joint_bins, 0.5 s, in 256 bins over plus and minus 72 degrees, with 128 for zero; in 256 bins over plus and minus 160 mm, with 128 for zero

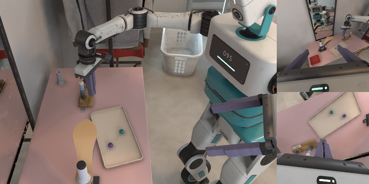R joints 87 38 -81 68 -95 96 -102, 575 -288 937, 0 0 -100, 75 66 0, 4. L joints 32 69 24 123 -74 86 5, 416 288 1227, 66 -57 -48, -63 -77 5, 128. Torso joints 350. Base. Camera 793 652 1774, -32 -68 -66, -91 41 1

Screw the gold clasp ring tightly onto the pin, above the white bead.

132 133 128 117 128 131 77 0 128 128 128 128 128 128 128 255 128 128 128 128
